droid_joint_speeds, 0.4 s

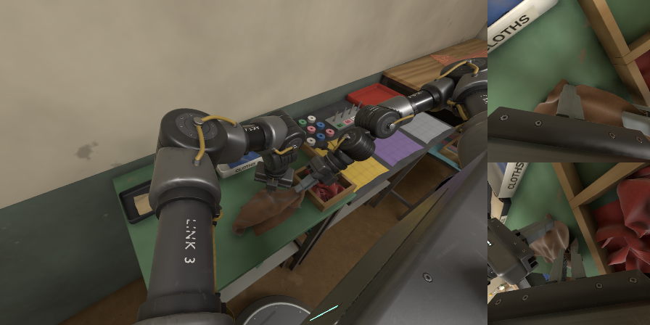R joints 91 69 -121 139 -30 -17 -17, 363 -236 52, 23 55 -80, -26 -76 -60, 9. L joints 90 -23 -110 75 -64 -3 -42, 436 -181 15, 11 -15 -98, -79 -62 0, 0. Torso joints 753. Base. Camera 161 175 615, 52 -43 -74, -60 -80 5

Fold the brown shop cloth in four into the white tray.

[0.00, 0.00, 0.00, 0.01, 0.00, -0.01, 0.01, 0.95, 0.08, 0.11, 0.05, 0.13, 0.05, 0.07, -0.19, 0.86, 0.000, 0.000, 0.000, 0.000]
